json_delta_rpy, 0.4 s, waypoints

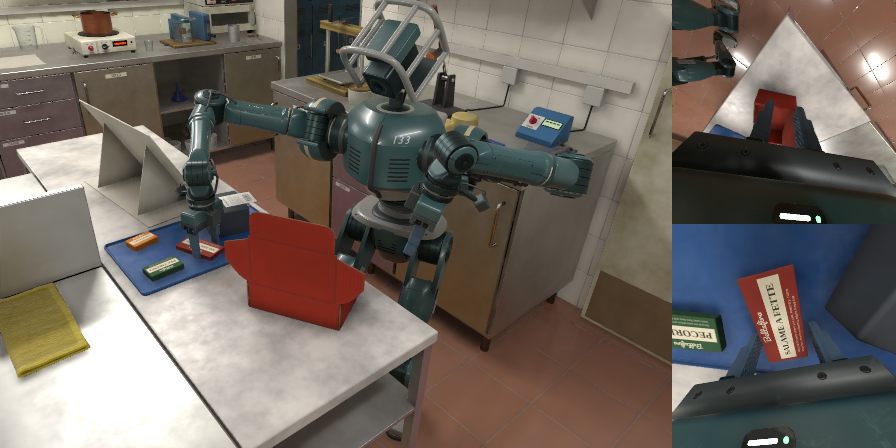R 457 -323 20, 1 0 -100, -100 -3 -1, 65. L 469 234 216, 5 -26 -97, 99 15 1, 28. Base. Camera 1304 500 751, -77 -40 -50, -48 88 3

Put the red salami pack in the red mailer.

{"right": {"position": {"x": 0.0, "y": 0.1, "z": 3.7}, "grip": 0.49}, "left": {"position": {"x": 0.0, "y": 0.0, "z": 0.1}}, "base": {"forward": 0.0, "left": 0.2, "turn_left": 0.0}}
